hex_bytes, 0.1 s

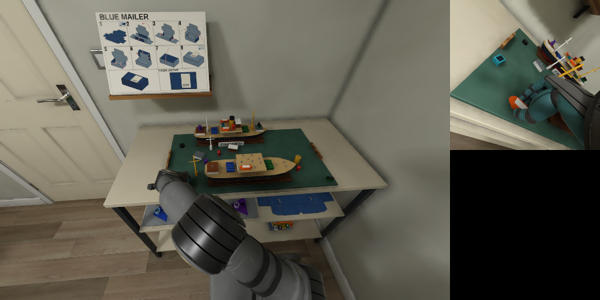R -171 620 421, 0 100 0, 19 0 98, 14, tips 13 24 104, 18 50 105, 4 50 105. Base. Head -5 44. Camera 645, 0 69 73, 100 0 0

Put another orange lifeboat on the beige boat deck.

76A8287207FE7FB7E4FE8800800800800800800800800800800800800800800
